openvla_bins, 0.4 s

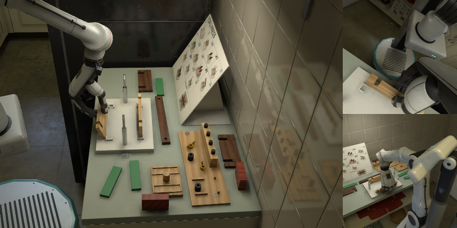R -265 -10 1404, 37 70 61, -92 33 18, 10, tips 21 48 177, 34 79 179, 9 80 179, -14 57 94, -30 56 85. Base. Camera 950, 3 -78 -62

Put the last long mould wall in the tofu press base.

128 128 128 128 128 128 0 131 149 120 126 122 124 127 118 123 128 128 124 128 129 124 128 128 128
